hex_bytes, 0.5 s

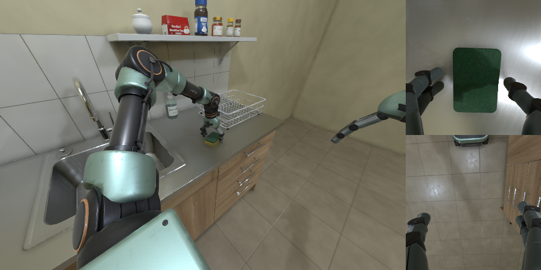R 435 226 261, 0 100 0, -62 0 78, 126, tips 0 -75 146, 12 74 147, -12 74 147. L 54 443 624, 10 98 14, 81 0 -59, 91, tips 0 55 146, 12 -53 147, -12 -53 147. Camera 472, 0 57 82, 100 0 0

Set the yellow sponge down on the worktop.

7FC8037FE80080080000080080080080080080080080080080A7F44B37F87948014368007F4802800800800800800800
